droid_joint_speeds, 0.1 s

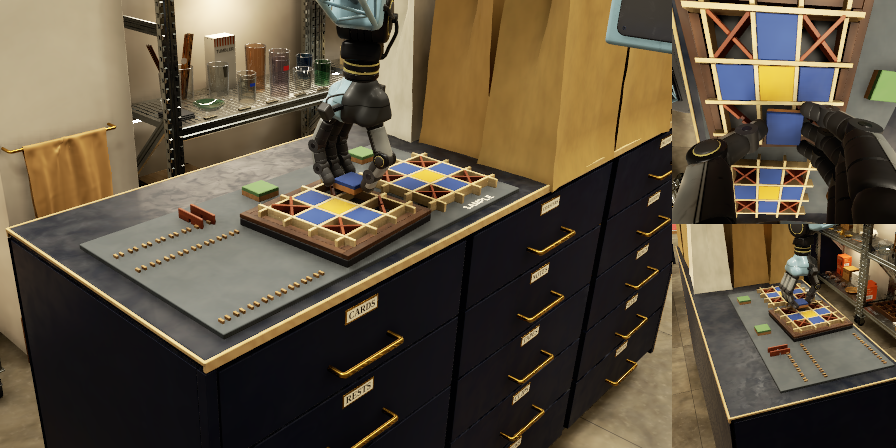R joints -51 95 -65 107 106 67 -61, 662 12 82, 5 0 -100, 100 0 5, 43, tips 0 -33 175, 30 30 177, 0 33 178, -30 31 178. Torso joints 863. Base. Camera -117 997 574, 58 -70 -42, -76 -65 2

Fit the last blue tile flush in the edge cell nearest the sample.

[-0.02, 0.00, 0.03, 0.04, 0.03, -0.02, -0.04, 0.81, 0.000, 0.000, 0.000, 0.000, 0.000, 0.000, 0.000, 0.000, 0.000, 0.000, 0.000, 0.000, 0.001, 0.000, 0.000, 0.00]
